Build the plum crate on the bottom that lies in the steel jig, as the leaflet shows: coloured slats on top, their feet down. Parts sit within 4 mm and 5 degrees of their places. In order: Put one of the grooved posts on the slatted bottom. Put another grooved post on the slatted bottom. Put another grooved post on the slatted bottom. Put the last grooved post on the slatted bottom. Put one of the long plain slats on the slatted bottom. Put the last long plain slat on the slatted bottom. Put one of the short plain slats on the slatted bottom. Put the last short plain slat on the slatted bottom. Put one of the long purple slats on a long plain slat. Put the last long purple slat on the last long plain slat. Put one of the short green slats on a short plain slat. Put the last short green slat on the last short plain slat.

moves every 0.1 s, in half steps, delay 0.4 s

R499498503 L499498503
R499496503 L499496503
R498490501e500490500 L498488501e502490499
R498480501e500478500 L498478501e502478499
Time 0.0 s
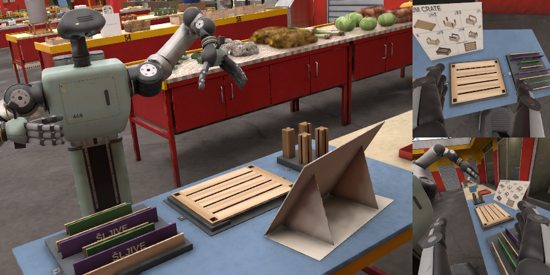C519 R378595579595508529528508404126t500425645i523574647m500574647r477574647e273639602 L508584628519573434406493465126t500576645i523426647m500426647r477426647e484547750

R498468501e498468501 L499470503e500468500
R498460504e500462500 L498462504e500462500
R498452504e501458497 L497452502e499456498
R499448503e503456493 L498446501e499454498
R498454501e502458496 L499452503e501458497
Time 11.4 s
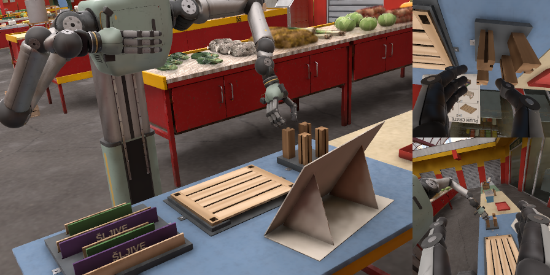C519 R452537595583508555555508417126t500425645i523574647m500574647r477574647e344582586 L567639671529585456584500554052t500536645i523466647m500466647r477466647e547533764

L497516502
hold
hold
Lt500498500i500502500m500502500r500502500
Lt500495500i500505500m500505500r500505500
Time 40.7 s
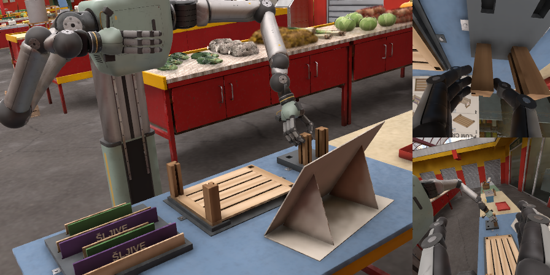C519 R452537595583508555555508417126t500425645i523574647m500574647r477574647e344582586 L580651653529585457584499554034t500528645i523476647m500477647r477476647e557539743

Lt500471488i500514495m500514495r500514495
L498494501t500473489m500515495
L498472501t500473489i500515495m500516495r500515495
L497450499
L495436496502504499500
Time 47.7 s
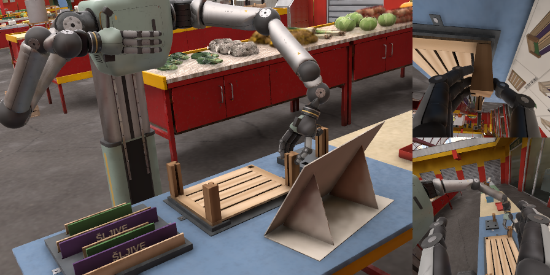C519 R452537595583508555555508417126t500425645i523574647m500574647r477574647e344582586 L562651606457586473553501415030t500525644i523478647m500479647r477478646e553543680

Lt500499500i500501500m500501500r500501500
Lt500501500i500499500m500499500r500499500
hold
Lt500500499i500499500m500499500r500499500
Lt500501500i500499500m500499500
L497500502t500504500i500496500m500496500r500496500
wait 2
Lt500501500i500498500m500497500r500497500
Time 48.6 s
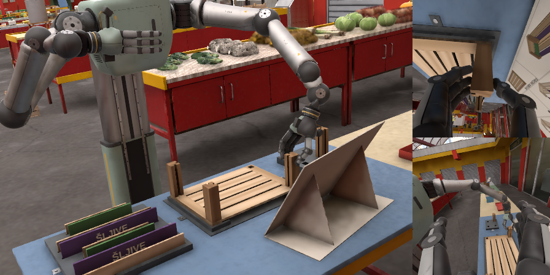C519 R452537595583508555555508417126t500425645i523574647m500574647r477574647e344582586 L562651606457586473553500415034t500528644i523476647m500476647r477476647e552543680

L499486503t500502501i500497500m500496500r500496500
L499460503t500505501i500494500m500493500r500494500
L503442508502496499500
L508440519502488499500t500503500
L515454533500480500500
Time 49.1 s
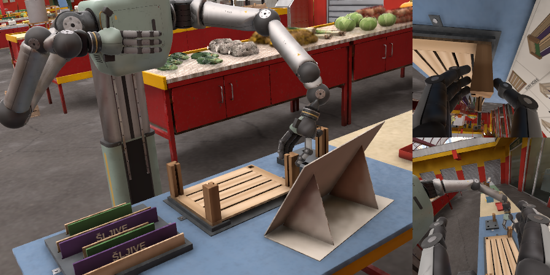C519 R452537595583508555555508417126t500425645i523574647m500574647r477574647e344582586 L561651606457586474553501415042t500531644i523472647m500472647r477472647e553542680

L523474545500470500500
L528492551500464500500
L532498553500462500500
L531498552500462500500
L528496551500462500500
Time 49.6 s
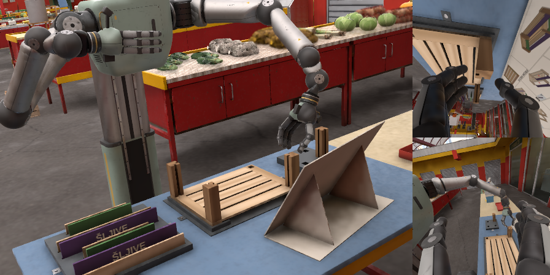C519 R451537595583508555555508417126t500425645i523574647m500574647r477574647e344582586 L564638611461587469563500422052t500535645i523466647m500466647r477467647e559534694

L528498551500462500500
L528498551500462500500
L528496551500462500500
L528496551500462500500
L528498548500462500500
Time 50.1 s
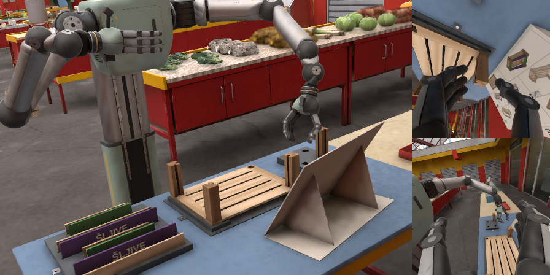C519 R452537595583508555555508417126t500425645i523574647m500574647r477574647e344582586 L573638624475587457586500449052t500536645i523466647m500466647r477467647e562534717

L530498550502462499500
L528498551502462499500
L527496550500462500500
L527496550500462500500
L527496550500462500500
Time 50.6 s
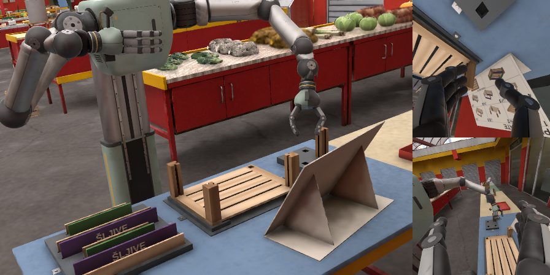C519 R452537595583508555555508417126t500425645i523574647m500574647r477574647e344582586 L581638638492587451599500484052t500536645i523466647m500466647r477467647e560535735

L528498548500462500500
L528498548500462500500
L528496548502462499500
L525496546502464499500
L523498540500468500500
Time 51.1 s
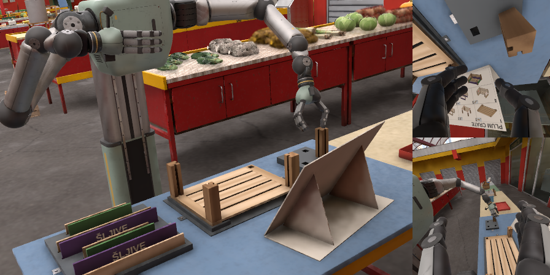C519 R452537595583508555555508417126t500425645i523574647m500574647r477574647e344582586 L590637652510587452598500520052t500536645i523466647m500466647r477467647e556535747

L516498530500476500500
L510498518500486500500
L504498509
hold
hold
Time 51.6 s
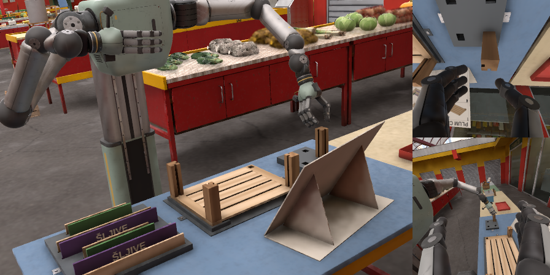C519 R452537595583508555555508417126t500425645i523574647m500574647r477574647e344582586 L598637664526587458585500552052t500536645i523466647m500466647r477467647e553535754

hold
hold
hold
L497498499
L496498498
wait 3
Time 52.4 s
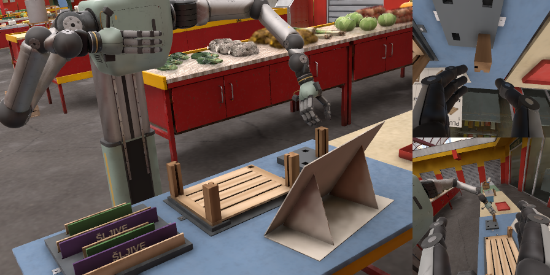C519 R452537595583508555555508417126t500425645i523574647m500574647r477574647e344582586 L599637665527587459584500554052t500536645i523466647m500466647r477467647e553535755

L497518502502498499500t500499500i500501500m500501500
L499540503
L499550503501500497500
L498548501501500497500
L497540502
L498528501
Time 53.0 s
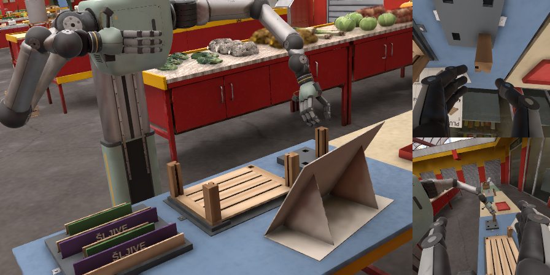C519 R452537595583508555555508417126t500425645i523574647m500574647r477574647e344582586 L599641665527587460584499555052t500535645i523467647m500466647r477467647e554536752

L498512501
hold
hold
Lt500498500i500502500m500502500r500502500
L497498499t500495500i500505500m500506500r500505500
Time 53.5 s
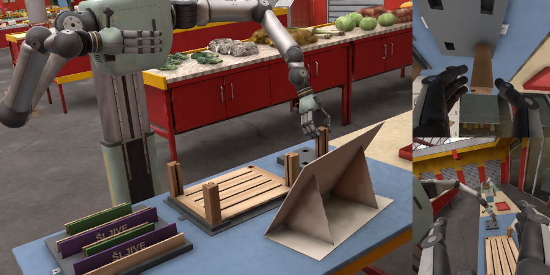C519 R452537595583508555555508417126t500425645i523574647m500574647r477574647e344582586 L599651665528587460584498555051t500535645i523467647m500467647r477467647e555539748

Lt500495500i500505500r500505500
Lt500494500i500506500m500506500r500506500
Lt500494500i500506500m500506500r500506500
Lt500494500i500506500m500506500r500506500
Lt500494500i500506500m500506500r500506500
Lt500499500i500502500m500503500r500506500
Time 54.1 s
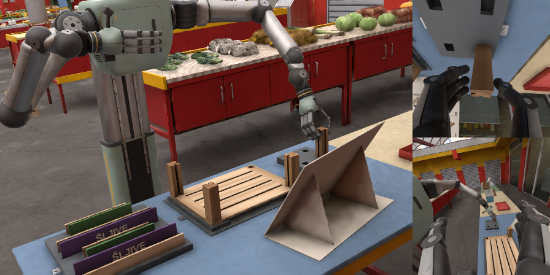C519 R452537595583508555555508417126t500425645i523574647m500574647r477574647e344582586 L599651665528587460584498555042t500531645i523471647m500471647r477471647e555539748

Lt500498499m500502499r500501499
Lt500487496i500506498m500506498r500505498
Lt500477491i500512496m500511496r500510496
Lt500470487i500516495m500515495r500514495
L498494501m500516495
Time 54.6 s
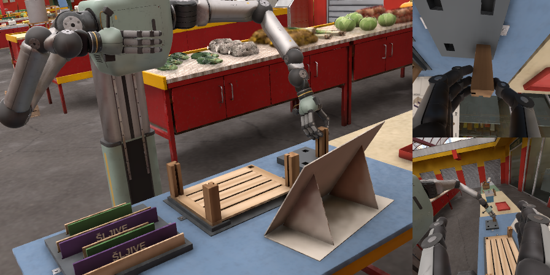C519 R452537595583508555555508417126t500425645i523574647m500574647r477574647e344582586 L599651665528587460584498555033t500528646i523477647m500477647r477478647e555539748

L498474501r500514496
L496450501t500473489i500516495
L488438501
L473438499
L442458494
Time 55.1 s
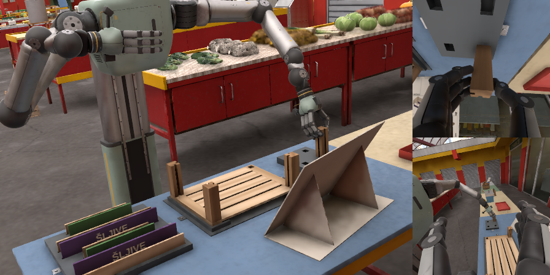C519 R452537595583508555555508417126t500425645i523574647m500574647r477574647e344582586 L599649665528587460584498555030t500525644i523477647m500477647r477478646e555538749

L413482487
L400498486
L398502485
L395502485
L395502485e509502482
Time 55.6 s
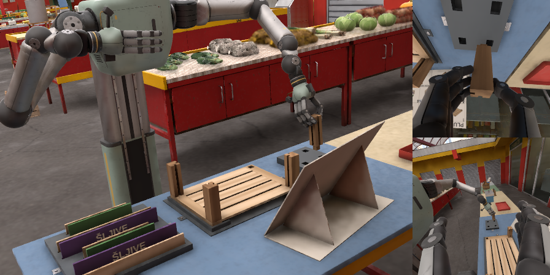C519 R452537595583508555555508417126t500425645i523574647m500574647r477574647e344582586 L587637664528587460584498555030t500525644i523478647m500477647r477479646e552535756

L398502485497500499500e513500477
L397502484e515506468
L398502485
L399502487
L400502486
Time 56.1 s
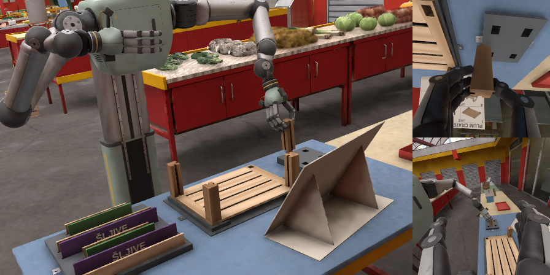C519 R452538595583508555555508417126t500425645i523574647m500574647r477574647e344581586 L557638659529587459584498555030t500525644i523478647m500477647r477480646e553536754

L410506489
L437516493
L466522497
L488516501
L497504502
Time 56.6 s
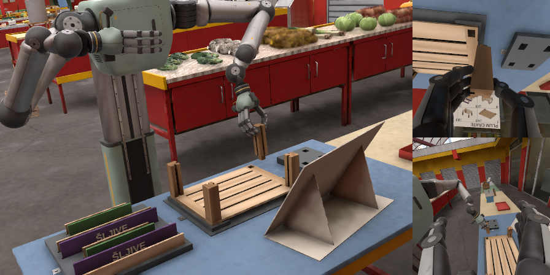C519 R452537595583508555555508417126t500425645i523574647m500574647r477574647e344582586 L533639655529586459584498555030t500525644i523478647m500477647r477480646e558541740

hold
hold
hold
hold
L501500502
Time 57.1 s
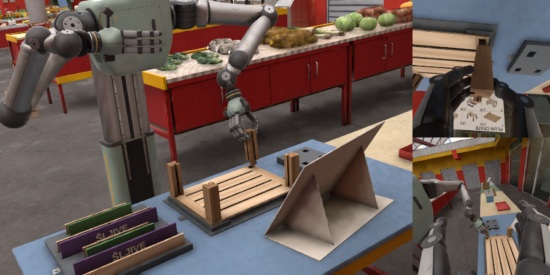C519 R452537595583508555555508417126t500425645i523574647m500574647r477574647e344582586 L529643654529586459584498555030t500525644i523478647m500477647r477480646e559544736

hold
hold
hold
hold
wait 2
L497500502501500502500
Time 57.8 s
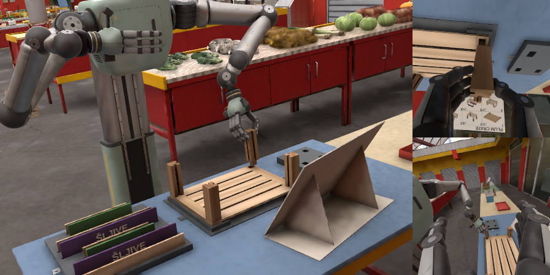C519 R452537595583508555555508417126t500425645i523574647m500574647r477574647e344582586 L529643654529586459584498555030t500525644i523478647m500477647r477480646e558544736

L494502502506496508500
L496504501508494509500
L498508501506496505500
L499510503
L498508504
L498508504
L498510501
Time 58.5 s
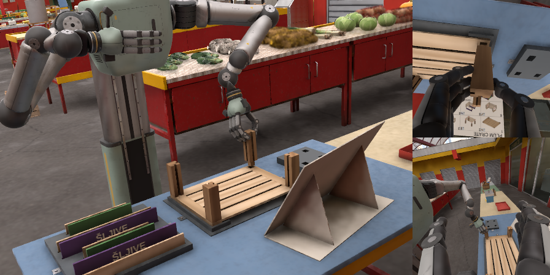C519 R452538595583508555555508417126t500425645i523574647m500574647r477574647e344582586 L529644654525589463582500557030t500525644i523478647m500477647r477480646e559544731

L500510500
L500510500
L498510501i500516494r500510496
L498510504
L499510503e502500492
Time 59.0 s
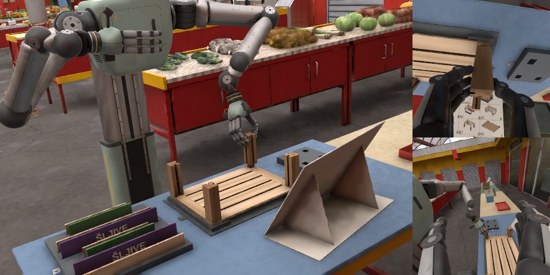C519 R452537595583508555555508417126t500425645i523574647m500574647r477574647e344582586 L528647654525590463582500557030t500525644i523478647m500477647r477480646e559545731

L499510503
L498506501
hold
hold
L499500503t500479492i500512496m500513496r500508497
